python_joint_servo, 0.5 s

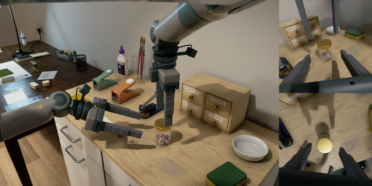R joints 86 -6 -121 61 102 -61 -84, 653 87 959, 0 0 -100, -52 -85 0, 84. L joints -5 15 -6 102 -115 41 -55, 591 145 917, 70 -62 -34, -66 -75 0, 92. Torso joints 906. Camera 190 -324 1371, 58 66 -48, 74 -67 -3
right.servo_j([1.499, -0.096, -2.110, 1.063, 1.778, -1.071, -1.464])
right.gripper.move(0.084)
left.servo_j([-0.079, 0.256, -0.096, 1.781, -2.009, 0.723, -0.962])
left.gripper.move(0.092)
torso.move(0.906)

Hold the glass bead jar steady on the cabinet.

right.servo_j([1.526, -0.115, -2.173, 1.061, 1.846, -1.033, -0.572])
left.servo_j([0.076, 0.160, -0.179, 1.501, -1.977, 0.635, -1.109])
left.gripper.move(0.066)
